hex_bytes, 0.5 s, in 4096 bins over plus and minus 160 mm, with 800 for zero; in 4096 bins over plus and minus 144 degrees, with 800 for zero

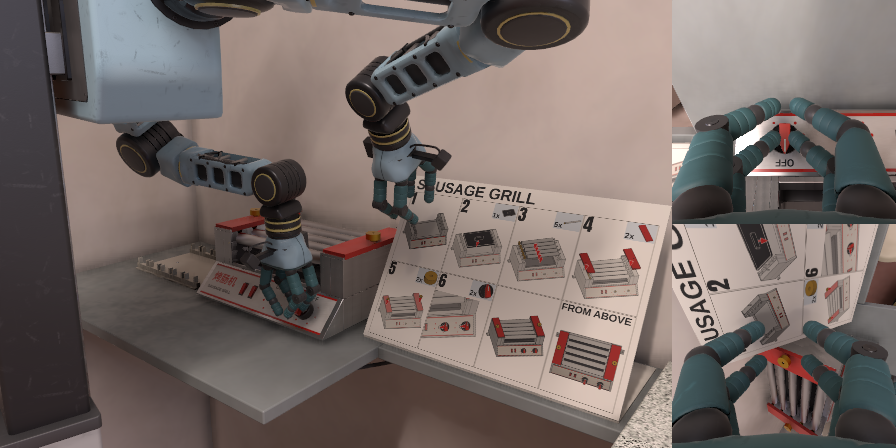R 119 203 939, 28 83 48, -57 55 -61, 33, tips 19 -24 131, 19 25 131, -19 25 131, -19 -25 131. L -80 387 962, 6 100 8, -76 -1 65, 7, tips 19 12 130, 19 -11 128, -19 -10 130, -19 12 131. Base. Camera 445, 0 24 97, 100 1 0

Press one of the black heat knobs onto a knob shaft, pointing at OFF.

7FF8067F7800800800B438008008008008008008008008008008008007E980481C8007FE800FFF8007B77DF8008677C280086F7B780078C7B9800800800
